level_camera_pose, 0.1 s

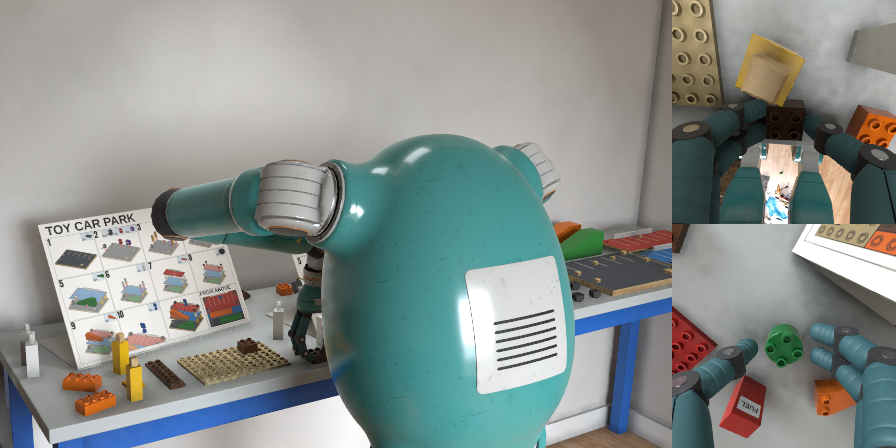R 320 691 2109, 0 100 0, -97 0 24, 44, tips 0 -31 145, 12 30 147, -12 30 147. L -23 691 1649, -1 100 1, 83 0 56, 28, tips 0 24 146, 12 -21 147, -12 -21 147. Base. Camera 714, 1 25 97, 100 -3 0
R580673777500600500403500524044t500500500i500500500m500500500 L494673662499600501583500556028t500500500i500500500m500500500 B500500500

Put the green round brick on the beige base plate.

R580673777500600500403500524022t500510500i500489500m500489500 L494673662499600501583500556013t500493498i500504499m500504499
